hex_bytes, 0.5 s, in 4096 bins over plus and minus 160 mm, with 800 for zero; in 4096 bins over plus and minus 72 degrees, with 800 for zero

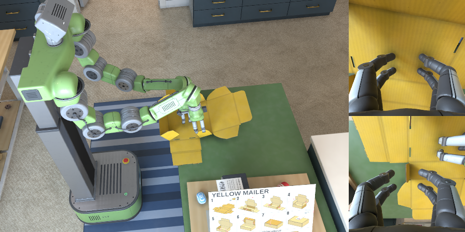R 54 1427 1088, 14 99 1, -9 0 100, 50, tips 18 -33 147, 18 33 146, -18 33 147, -18 -33 147. L -19 1531 1231, 2 100 -3, -22 4 97, 49, tips 19 33 147, 18 -32 146, -18 -33 147, -18 33 147. Base. Camera 2350, -4 78 63, 100 5 0

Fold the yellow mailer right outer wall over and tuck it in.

8707F69FE80080080099B80080080080080080080080080080080080080080080080080080098B80080F7F7800800800800800800800800800800800800
